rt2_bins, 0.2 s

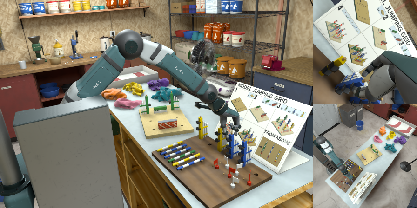R -27 -641 138, -17 -1 -98, 9 -100 0, 19, tips 15 23 124, 15 71 125, 6 44 74. Base. Camera -789 8 684, 86 -35 -37, -41 -91 -7

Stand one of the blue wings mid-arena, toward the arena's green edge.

0 128 128 128 128 128 128 225 128 130 128 128 126 128 128 128 128 128 128 128
